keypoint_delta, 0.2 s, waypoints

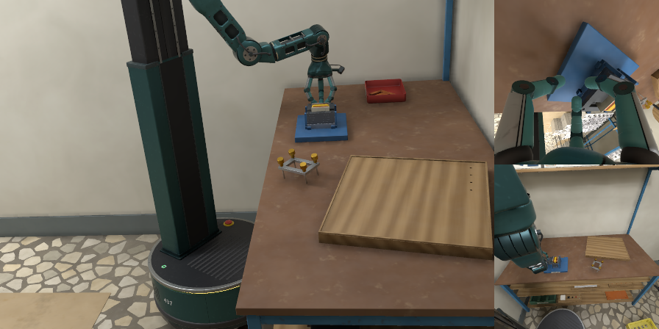R 204 701 2006, -5 91 -40, -12 -41 -90, 36, tips 0 -30 151, 21 12 150, -21 12 150. Base. Camera 774, -4 42 91, 99 10 0

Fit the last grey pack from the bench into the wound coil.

R499500492501503506500499495t500500502i506503502m495503502 B500500500
